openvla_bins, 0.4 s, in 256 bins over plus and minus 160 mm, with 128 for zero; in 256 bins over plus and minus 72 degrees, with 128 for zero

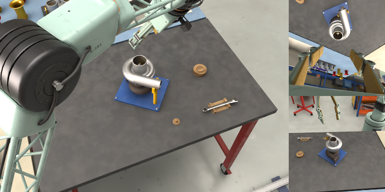R 5 -217 1071, -34 21 91, -71 58 -40, 100. Base. Camera 1123, -2 -57 -82

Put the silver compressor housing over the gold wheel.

done
